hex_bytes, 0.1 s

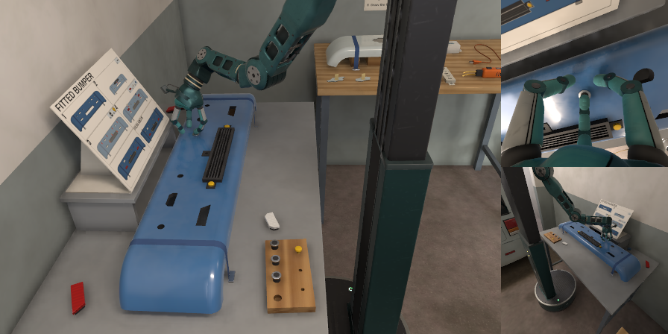R -247 708 1295, -14 99 5, 80 8 60, 34, tips 0 -25 152, 22 13 152, -22 13 152. Base. Camera 845, -3 56 83, 100 6 0

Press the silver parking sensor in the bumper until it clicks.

7F8805826800800800C3A800800800800800800800800800800800800
